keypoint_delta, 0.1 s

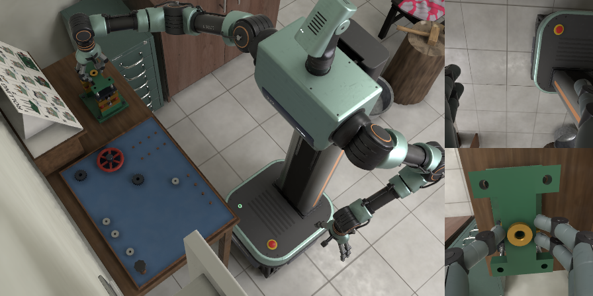R -433 1453 1055, -3 100 -3, -80 -4 -60, 32, tips 0 -24 145, 12 25 147, -12 25 147. L 435 1732 520, 0 100 0, -61 0 79, 126, tips 0 75 145, 12 -74 147, -12 -74 147. Base. Camera 2446, 2 89 46, 100 -2 0

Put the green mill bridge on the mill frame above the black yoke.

R501510499487499492511500510t500526489i500478493m500478493 L500500500501500500501500500 B500500500
